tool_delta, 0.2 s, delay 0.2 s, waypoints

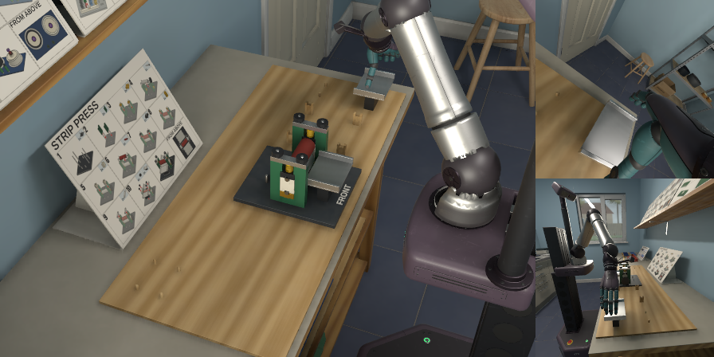R 297 1127 1729, 1 100 -1, 38 1 93, 96, tips 15 -28 114, 21 122 115, 4 122 116, -13 122 111, -28 117 93. Base. Camera 1237, 0 66 75, 100 0 0

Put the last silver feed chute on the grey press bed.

R500499506499502500500t500500500m500501499r500499501l500501499
